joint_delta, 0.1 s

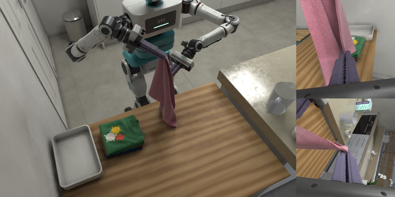R joints 97 65 -51 101 -68 71 -88, 509 -210 1276, 56 68 -47, 41 27 87, 3. L joints 84 28 -89 111 -119 23 25, 456 -156 1043, 27 -90 -35, -96 -28 0, 3. Torso joints 338. Base. Camera 1175 -628 1952, -56 29 -78, 48 88 -2

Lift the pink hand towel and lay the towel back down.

R505499498502494502512497 L515507495504519502490497 B500500500
